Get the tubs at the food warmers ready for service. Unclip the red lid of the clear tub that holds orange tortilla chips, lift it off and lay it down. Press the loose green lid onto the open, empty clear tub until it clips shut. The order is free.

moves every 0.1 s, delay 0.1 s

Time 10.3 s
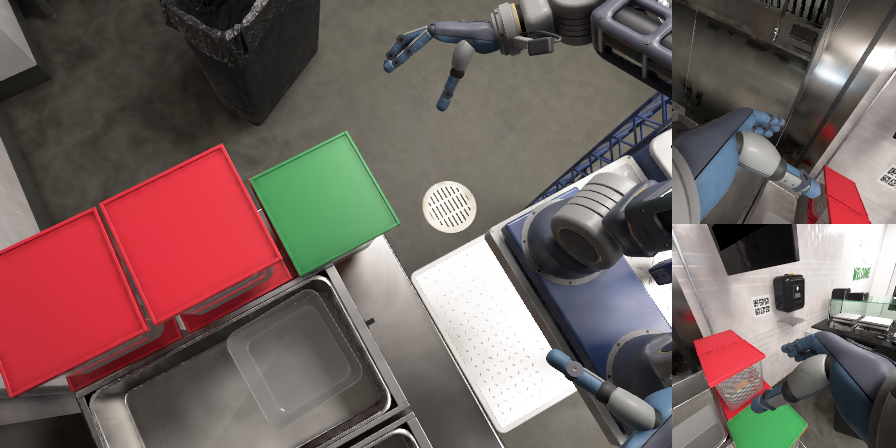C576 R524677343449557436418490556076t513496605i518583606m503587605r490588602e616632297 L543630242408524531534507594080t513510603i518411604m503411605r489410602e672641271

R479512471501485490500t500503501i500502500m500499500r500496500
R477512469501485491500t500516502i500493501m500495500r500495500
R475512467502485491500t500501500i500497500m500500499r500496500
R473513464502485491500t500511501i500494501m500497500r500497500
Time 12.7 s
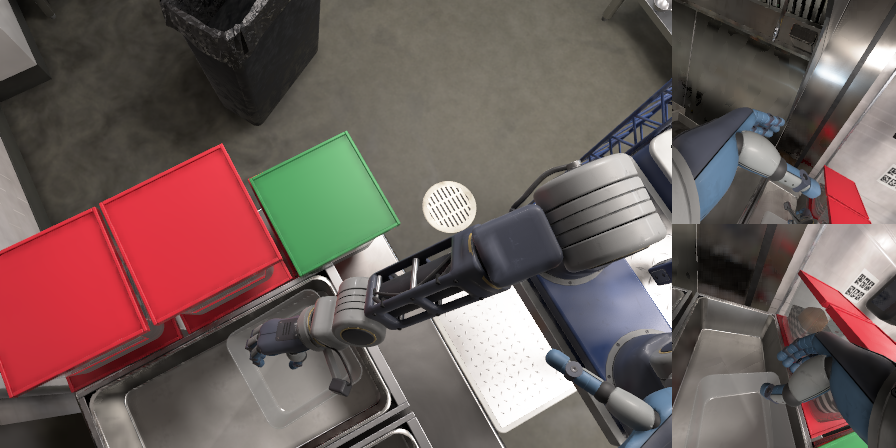C576 R474737253488594468401492514037t513515604i517565605m504565605r490565602e564641290 L542630242408524531533507594080t513510603i518411604m503411605r489410602e672641271

R500538477516503508500e499529438
R500534481516502508500e503531442
R501528487514501507500
R502522491512501506500
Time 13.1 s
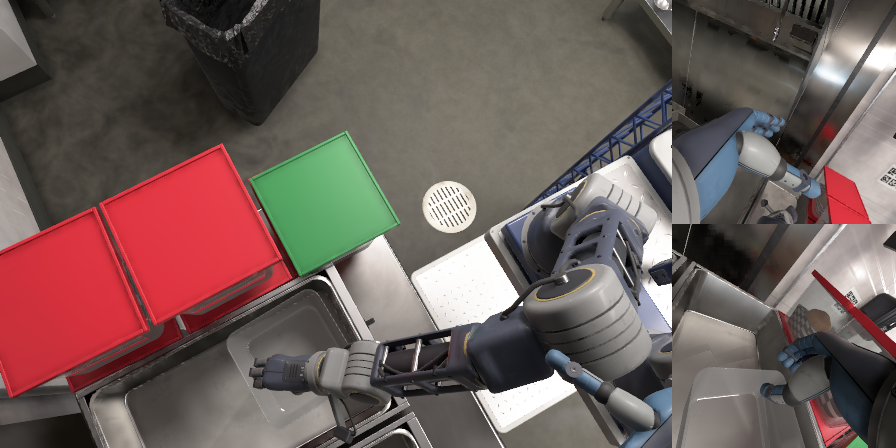C576 R473753245476597491404477514038t513514604i517565605m504565605r490565602e563653264 L542630242408524531534507594080t513510603i518411604m503411605r489410602e672641271

R502515495510500505500
R502510498507500504500
R502505500503500502500
hold
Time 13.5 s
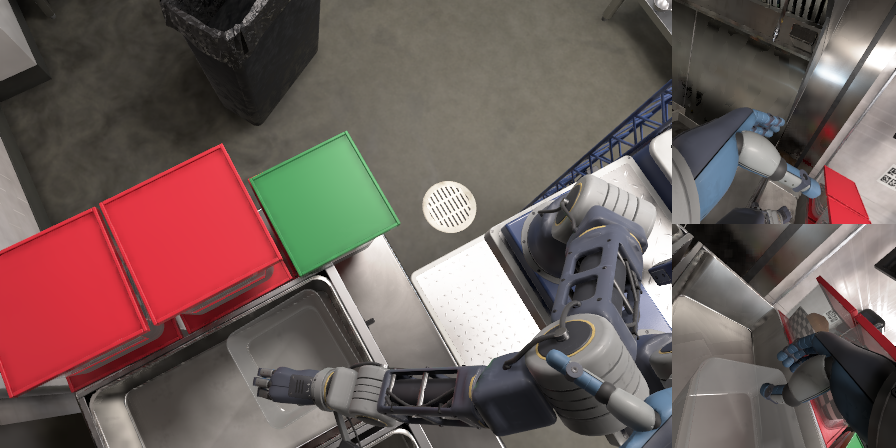C576 R473759243469595503406469511038t513514604i517565605m504565605r490565602e566662251 L543630242408524531534507594080t513510603i518411604m503411605r489410602e672641271

hold
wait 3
R501498501
R502498502
hold
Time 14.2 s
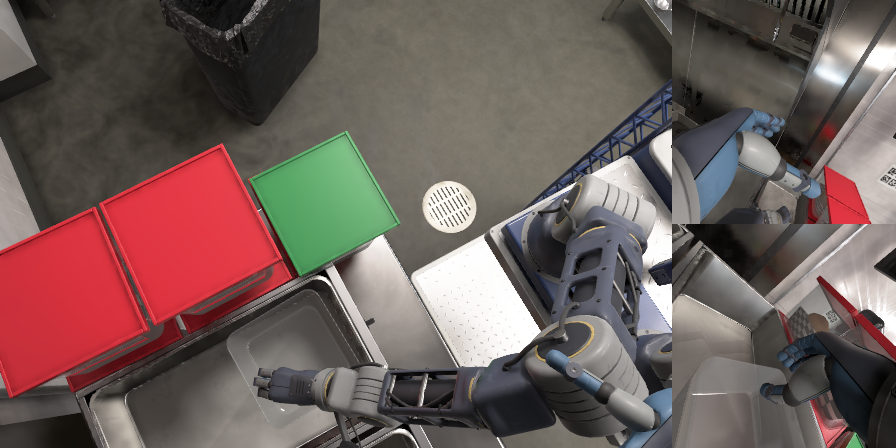C576 R474759243469595503406469511038t513514604i517565605m504565605r490565602e566662251 L542630242408524531534507594080t513510603i518411604m503411605r489410602e672641271

hold
R501501500
R501514499497500500500
R501528498493500499500
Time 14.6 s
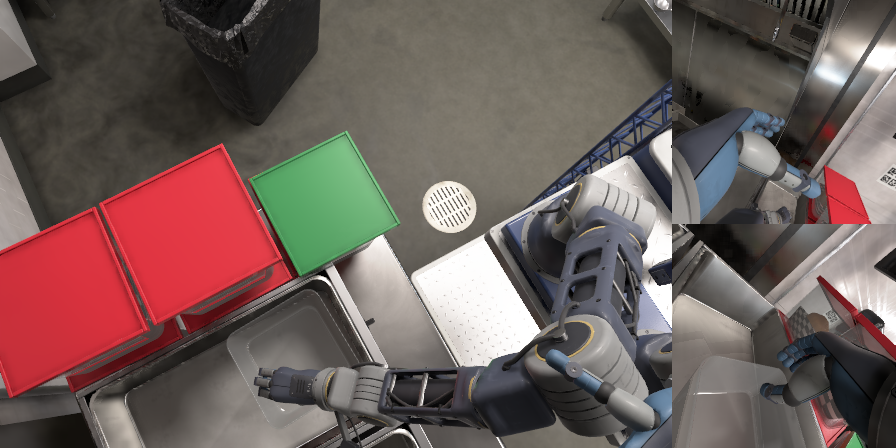C576 R474760243469595503406469511038t513514604i517565605m504565605r490565602e566662251 L542630242408524531534507594080t513510603i518411604m503411605r489410602e672641271

R501534497490500499500
R502534496490499500500
R502534496490499500500
R502532496491500499500
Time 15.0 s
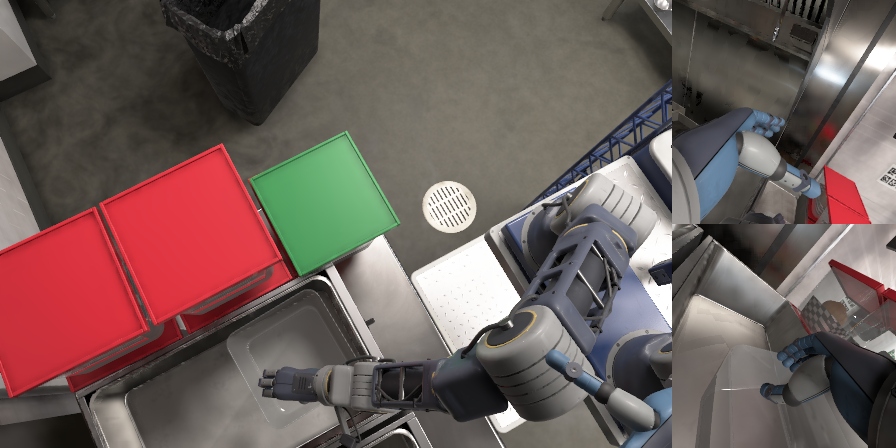C576 R474775241470595490405472515038t513514604i517565605m504565605r490565602e554668254 L542630242408524531534507594080t513510603i518411604m503411605r489410602e672641271

R501522493493500499500
R500512489
R498504486
R498501485
